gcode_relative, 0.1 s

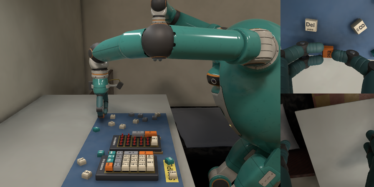R 392 -133 220, 0 0 -100, 0 100 0, 126, tips 0 -75 146, 12 74 147, -12 74 147. L 586 192 31, 0 2 -100, -14 99 2, 12, tips 0 15 129, 12 -13 131, -12 -13 130. Camera 337 1071 349, 11 -96 -25, -99 -12 -1

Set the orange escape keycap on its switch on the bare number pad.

T2 G91 G1 X-8.4 Y16.7 Z9.7 A-0.2 B0.2 C-6.6 S0.0
T2 M100 (middle) 0.0 1.3 -0.2
